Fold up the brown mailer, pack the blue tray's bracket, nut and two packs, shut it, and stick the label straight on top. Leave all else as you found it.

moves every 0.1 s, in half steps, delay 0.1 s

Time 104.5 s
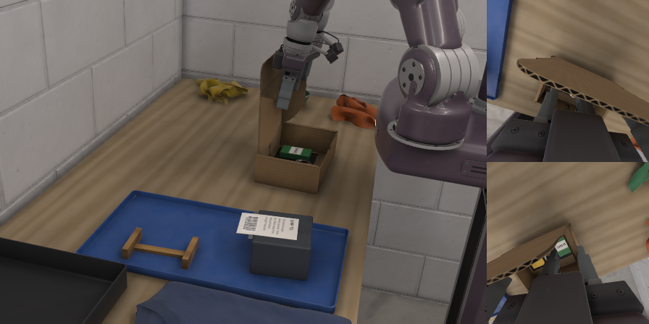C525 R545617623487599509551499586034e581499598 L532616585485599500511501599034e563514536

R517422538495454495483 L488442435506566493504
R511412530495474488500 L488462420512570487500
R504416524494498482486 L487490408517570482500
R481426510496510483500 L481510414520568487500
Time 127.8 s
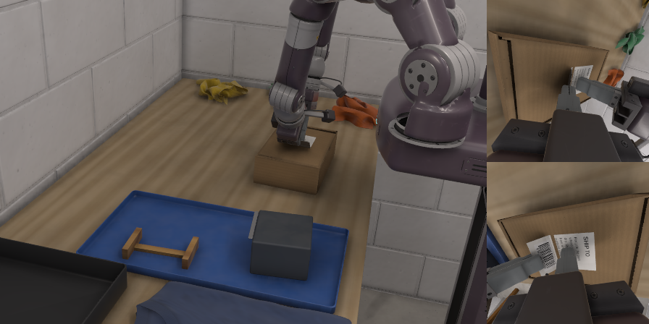C525 R546645597490595471530531590000e567523605 L543640587520572566525431568000e545533531

hold
L501498498500500500516
hold
R501508496
hold
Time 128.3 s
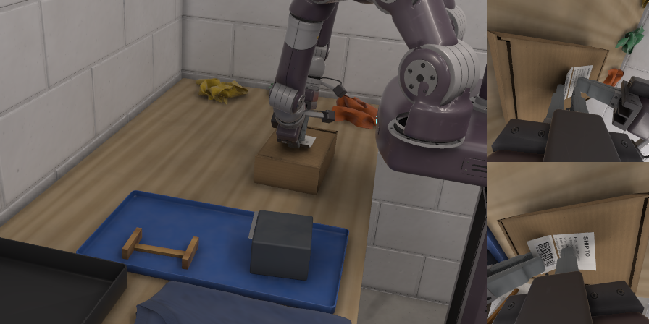C525 R546645597490595471530531590000e567523604 L543640587521572566525431568016e545533532

L499500496
L496502484496500499500
L494502474494498498500
L492500469
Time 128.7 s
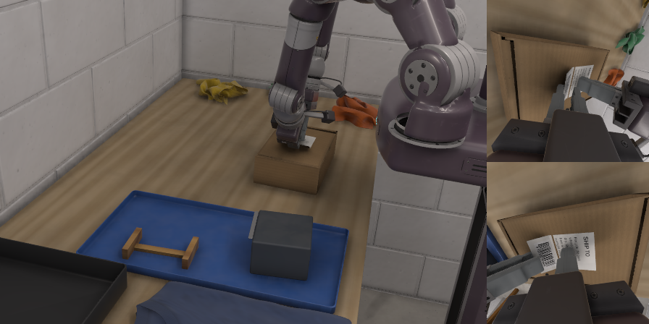C525 R546645597490595471530531590000e567523605 L543640586521573565525431569016e544533531

L492500473498500499500
L496500483
L500500494
hold
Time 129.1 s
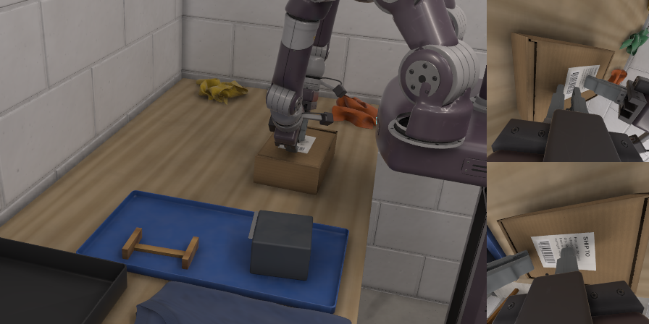C525 R546645597490595471530530590000e567523605 L541641581521574564524433570016e542532528

hold
R499496489 L493500478487500503500
R495484480 L486502457476502506500
R483484452 L487504462480502507500
